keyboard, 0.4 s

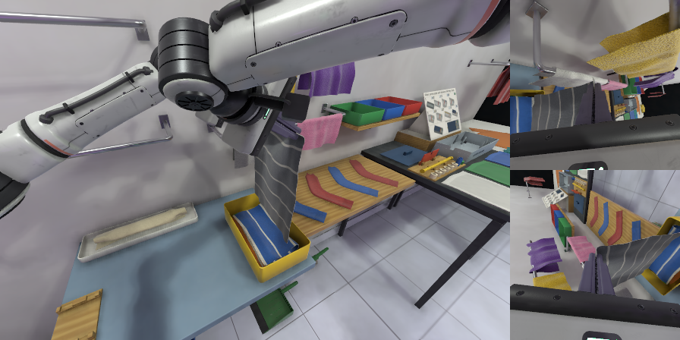R 79 143 382, 53 50 68, -45 85 -27, 2. L -16 149 550, 44 47 76, 45 -85 27, 2. Base. Head 0 32. Camera 574, 0 53 85, 100 0 0

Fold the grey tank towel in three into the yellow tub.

R> d24 f20 w14 k1 e3 j2 x1 L> d31 f20 w19 k1 e3 j2 x2
